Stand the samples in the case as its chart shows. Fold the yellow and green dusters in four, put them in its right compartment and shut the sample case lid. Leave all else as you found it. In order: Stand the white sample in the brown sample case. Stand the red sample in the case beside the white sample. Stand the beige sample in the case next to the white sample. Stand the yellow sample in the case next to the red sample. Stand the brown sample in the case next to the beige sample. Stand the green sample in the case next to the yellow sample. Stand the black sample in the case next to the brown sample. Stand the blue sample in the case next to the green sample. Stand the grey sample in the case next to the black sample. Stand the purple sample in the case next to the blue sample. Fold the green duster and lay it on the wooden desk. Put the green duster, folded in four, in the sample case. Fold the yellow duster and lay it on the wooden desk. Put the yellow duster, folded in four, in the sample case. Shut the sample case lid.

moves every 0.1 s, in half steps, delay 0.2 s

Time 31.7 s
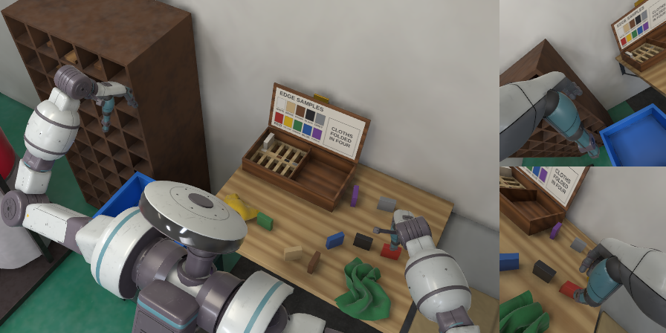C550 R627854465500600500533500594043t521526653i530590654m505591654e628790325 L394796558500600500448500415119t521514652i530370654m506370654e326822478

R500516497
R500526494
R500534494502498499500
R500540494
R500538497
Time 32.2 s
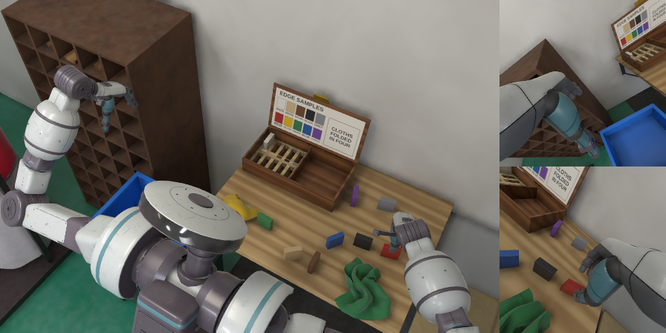C550 R627858464500600500533500595043t521526653i530590654m505591654e628791325 L394796558500600500448500415119t521514652i530370654m506370654e326822478

R500530500
R500522500
R500512500
hold
hold
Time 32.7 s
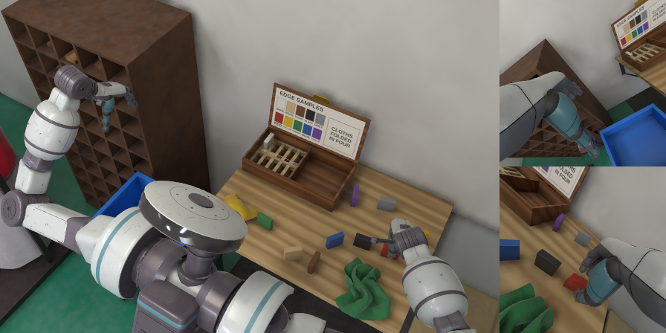C550 R627865464500600500532500595043t521526653i530590654m505591654e628792325 L394796558500600500448500415119t521514652i530370654m506370654e326822478

hold
Rt500504500i500498500m500497500
Rt500506500i500496500m500495500
hold
Rt500505500i500496500m500495500
Rt500504500i500496500m500495500
Rt500504500i500496500m500495500
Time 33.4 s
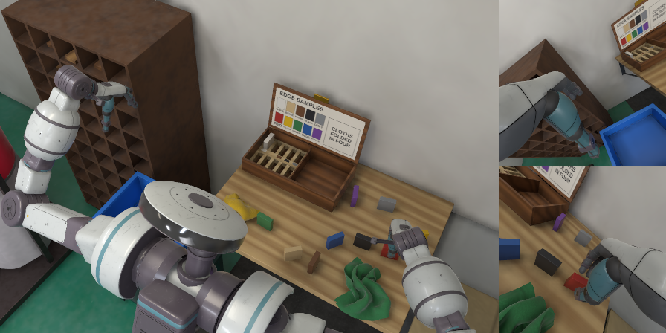C550 R627865464500600500532500595035t521531653i530586654m505586654e628792325 L394796558500600500448500415119t521514652i530370654m506370654e326822478

Rt500504500i500496500m500495500
Rt500504500i500496500m500495500
Rt500504500i500496500m500495500
Rt500504500i500496500m500495500
Rt500504500i500496500m500495500
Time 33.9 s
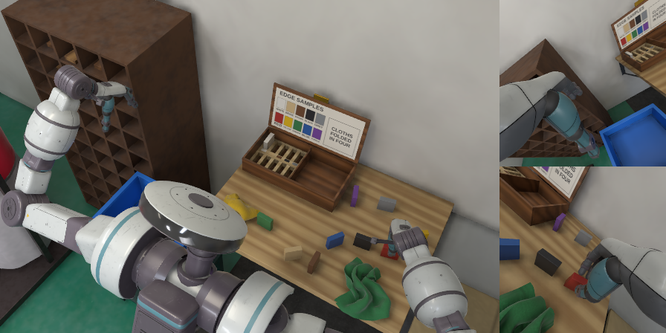C550 R627865464500600500532500595021t522537653i530580654m506578654e628792325 L394796558500600500448500415119t521514652i530370654m506370654e326822478

Rt500504500i500496500m500498500
Rt500499500i500496500m500501500
Rt500504499i500499500m500498499
Rt501510497i500496498m501496498
Rt501517495i499492497m501494498
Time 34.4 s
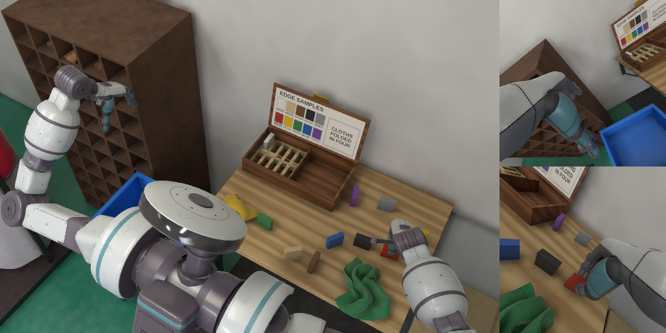C550 R627865464500600500532500595016t522539654i530576655m505575655e628792325 L394796558500600500448500415119t521514652i530370654m506370654e326822478

Rt501517495i499491497m501494498
Rm500494498
hold
hold
R500484500t501515495i500490497
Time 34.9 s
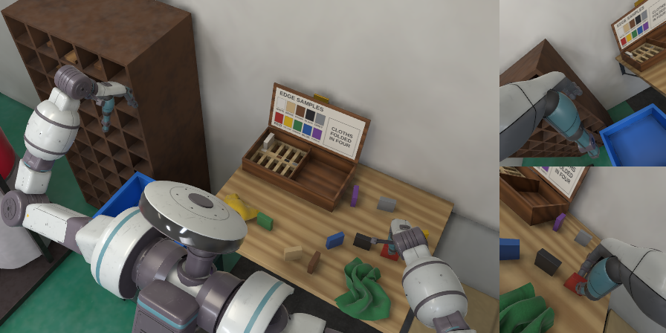C550 R627865464500600500532500595013t522542653i529576654m506574654e628792325 L394796558500600500448500415119t521514652i530370654m506370654e326822478

R500466500
R495442504500498500500e500482497
R491430508500492500500
R480416520500484500500
R468416530501478502500
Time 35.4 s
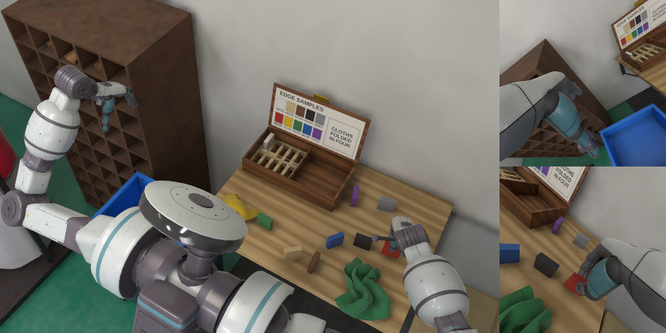C550 R627857464500600500531499595012t522542653i530575654m506574655e628789324 L394796558500600500448500415119t521514652i530370654m506370654e326822478

R452432548501474502500
R441456560501472502500
R429480570501472502500e519498575
R425494573501474502500e517498580
R425500573501474502500e515502586
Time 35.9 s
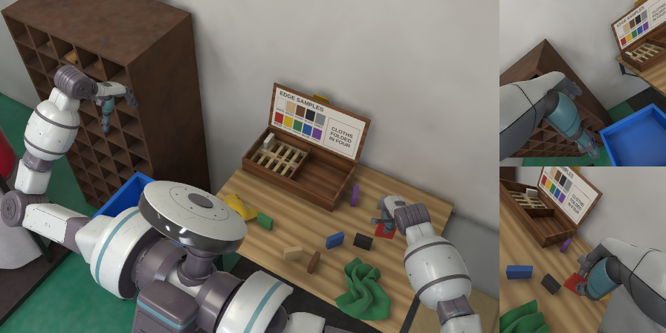C550 R616841475500600502511498599012t522542653i530575654m506574655e631788336 L394796558500600500448500415119t521514652i530370654m506370654e326822478

R425500573503474500500e512506586
R425498573503474500500e509508589
R424496571504474502500e505506590
R424500571503474503500e504506586
R425500573504476502500
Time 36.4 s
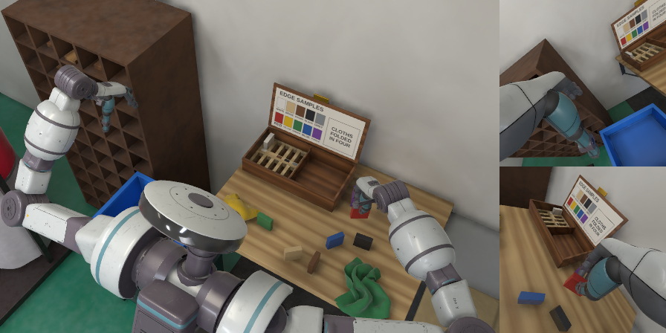C550 R597840493499600503488497599012t522542653i530575654m506574655e634789358 L394796558500600500448500415119t521514652i530370654m506370654e326822478

R424498571503476500500
R424498571503474500500
R424500571501474502500e488506594
R426500573503474500500e483504595
R427496575504474502500e479504596
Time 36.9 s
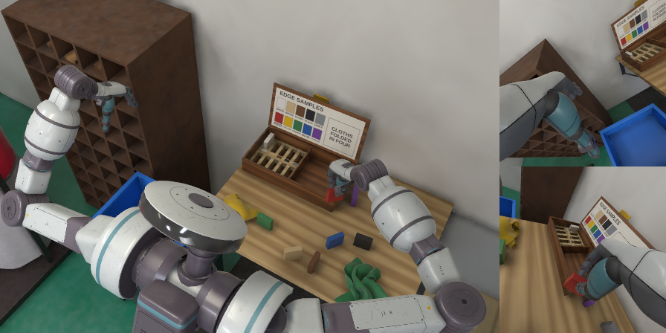C550 R578841511497600504466495594012t522542653i530575654m506574655e632791382 L394796558500600500448500415119t521514652i530370654m506370654e326822478

R426500573504474502500e475512594
R426498573503476500500e470510595
R424498571503476500500e466510594
R426498573503476500500e462510595
R427498572504474502500e456512594
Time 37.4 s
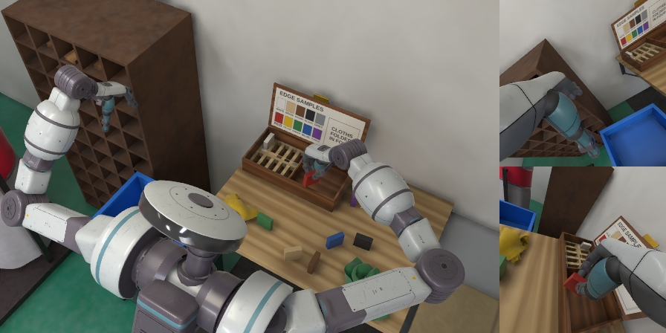C550 R559840530495600505446494584012t522542653i530575654m506574655e625793407 L394796558500600500448500415119t521514652i530370654m506370654e326822478

R427498572503474500500e452512592
R427498572503476500500e447512592
R424500571503476500500e441512591
R425498573504476502500e435512591
R424502571504474502500e431512586
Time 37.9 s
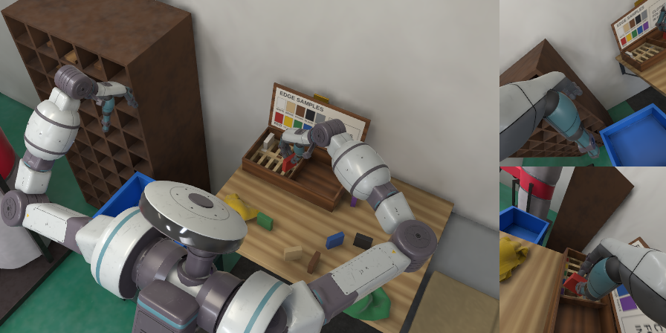C550 R540840548493600505429492570012t522542653i530575654m506574655e613796431 L394796558500600500448500415119t521514652i530370654m506370654e326822478

R426508573503476500500
R429518570503482500500
R432534565
R449554548e446522548
R467562533502500499500
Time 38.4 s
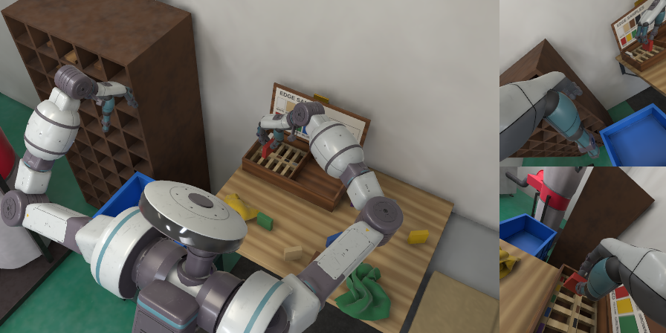C550 R521842566491599505417490554012t522542653i530575654m506574655e594800451 L394796558500600500448500415119t521514652i530370654m506370654e326822478

R487556516
R497544505
R500526500
hold
hold
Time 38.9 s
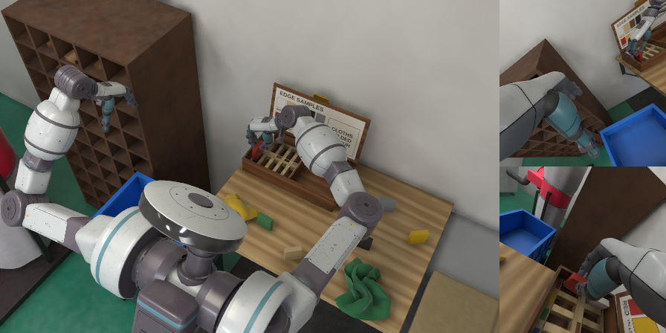C550 R515855572491599505417490554012t522542653i530575654m506574655e588806455 L394796558500600500448500415119t521514652i530370654m506370654e326822478

hold
hold
hold
R502502499500498500500
R502502499501494502500
R500504500501492502500
